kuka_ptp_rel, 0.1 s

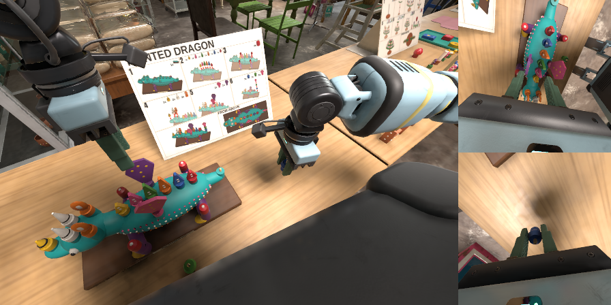R joints 112 64 -87 134 85 -90 -10, 378 -264 76, -1 0 -100, 98 -18 -1, 26. L joints 144 24 -98 101 -60 89 -8, 440 67 228, -15 -2 -99, -98 -12 15, 42. Torso joints 361. Base. Camera 199 -29 473, 56 -24 -80, -39 -92 0

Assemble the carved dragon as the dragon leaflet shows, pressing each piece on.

R: PTP_REL {A1 1.47, A2 -4.84, A3 0.84, A4 -1.59, A5 1.53, A6 -1.22, A7 3.60}
R: GRIP(0.3)
L: PTP_REL {A1 1.75, A2 0.59, A3 0.67, A4 5.04, A5 0.38, A6 -2.10, A7 4.68}
